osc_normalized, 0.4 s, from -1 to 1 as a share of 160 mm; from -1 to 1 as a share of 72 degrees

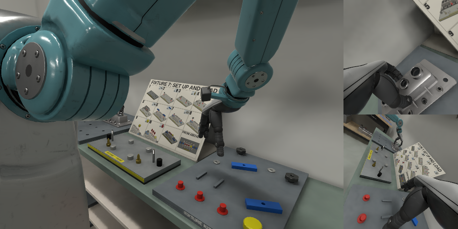R 400 -301 155, 0 0 -100, 73 68 0, 96, tips 15 -12 123, 21 106 124, 4 106 125. L 696 361 63, 0 0 -100, -98 20 0, 50, tips 15 -15 124, 21 -80 125, 4 -81 125. Base. Camera -76 -456 355, 84 49 -25, 51 -86 4

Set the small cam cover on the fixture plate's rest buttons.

[0.000, 0.000, 0.000, 0.000, 0.000, 0.000, -1.00, 0.000, 0.000, 0.000, 0.000, 0.000, 0.000, 0.000, 0.000, 0.000, -0.192, -0.080, 0.198, 0.000, 0.000, 0.000, 0.26, 0.000, 0.000, 0.000, 0.000, 0.000, 0.000, 0.000, 0.000, 0.000, 0.000, 0.000, 0.000]
